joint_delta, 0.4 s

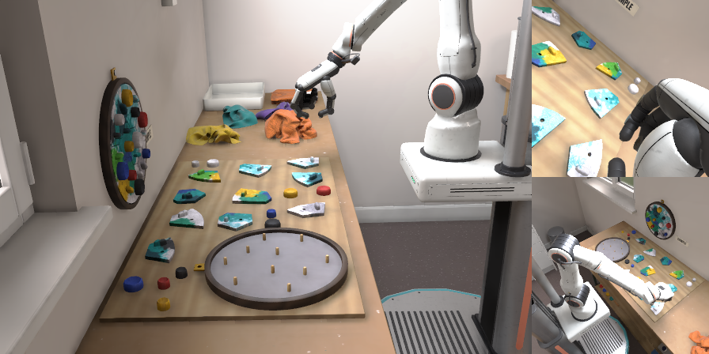R joints 48 1 129 39 46 -103, 448 -248 174, 0 1 -100, 99 11 0, 14, tips 24 42 155, 25 92 157, 9 62 105, -14 57 94, -30 55 85. Torso joints 521. Base. Camera 511 1525 679, 6 -93 -37, -100 -4 -4

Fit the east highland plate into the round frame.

R500501502504498497501t500500500i500500499m500500500r500500500l500500500 T458 B500500500
